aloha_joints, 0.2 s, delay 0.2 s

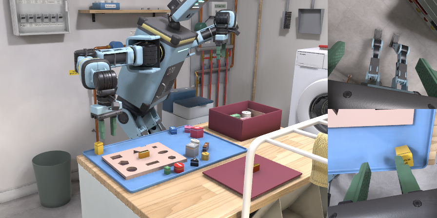R joints 116 123 -95 86 -89 86 -14, 133 -753 77, 0 1 -100, -38 -93 -1, 38. L joints 139 38 -82 125 -62 97 -90, 342 128 271, 0 0 -100, 0 -100 0, 110. Torso joints 420. Base. Camera 792 -1782 535, -37 88 -29, 92 39 0
[2.419, 0.659, -1.435, 2.179, -1.083, 1.690, -1.568, 1.00, 2.017, 2.140, -1.657, 1.499, -1.559, 1.497, -0.252, 0.34, 0.420, 0.000, 0.000, 0.000]

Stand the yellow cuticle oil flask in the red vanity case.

[2.417, 0.659, -1.437, 2.180, -1.085, 1.689, -1.568, 1.00, 2.029, 2.126, -1.673, 1.368, -1.561, 1.483, -0.381, 0.34, 0.421, 0.000, 0.000, 0.000]
